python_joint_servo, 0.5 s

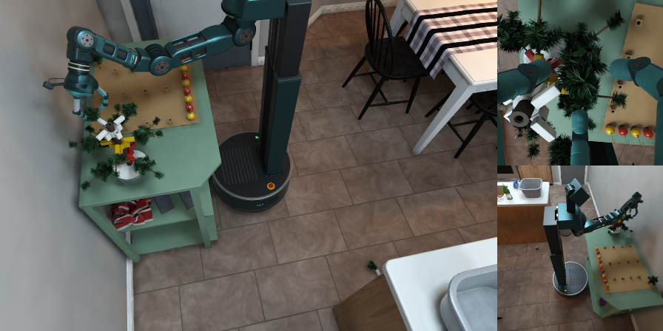R joints -19 82 54 26 -100 142, 659 241 1175, 15 -1 -99, -38 -93 -4, 63, tips 0 -39 152, 35 20 153, -35 20 153. Torso joints 610. Base. Camera 302 1114 2048, -13 -52 -85, -98 21 2
arm.servo_j([-0.332, 1.438, 0.947, 0.458, -1.741, 2.470])
arm.gripper.move(0.063)
arm.move_thumb(0.000, -0.039, 0.152)
arm.move_index(0.035, 0.020, 0.153)
arm.move_middle(-0.035, 0.020, 0.153)
torso.move(0.610)
base.move(0.000, 0.000, 0.000)

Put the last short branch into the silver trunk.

arm.servo_j([-0.334, 1.461, 0.925, 0.463, -1.744, 2.467])
arm.gripper.move(0.059)
arm.move_thumb(0.000, -0.036, 0.152)
arm.move_index(0.032, 0.018, 0.153)
arm.move_middle(-0.032, 0.018, 0.153)
